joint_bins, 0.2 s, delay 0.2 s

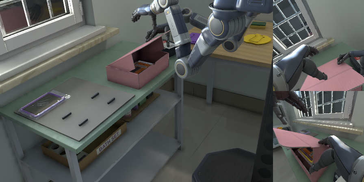R joints 25 32 -23 78 73 -75 -16, 556 -81 143, -13 73 -68, 87 41 27, 96, tips 15 -10 124, 21 101 126, 4 108 124, -12 110 121, -28 103 103. L joints -19 42 -2 108 -4 -91 20, 555 30 286, 33 -25 -91, -94 2 -35, 90, tips 15 5 125, 21 -100 126, 4 -100 126, -13 -100 122, -28 -99 105. Torso joints 557. Base. Camera -271 1224 747, 53 -68 -51, -82 -57 -7

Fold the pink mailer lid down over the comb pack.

128 128 128 128 128 128 128 255 128 128 128 128 128 128 128 127 128 128 127 128 128 128 128 114 137 114 107 103 122 140 240 128 128 128 128 128 128 128 128 128 128 128 128 128 128 128 128 128 128 128
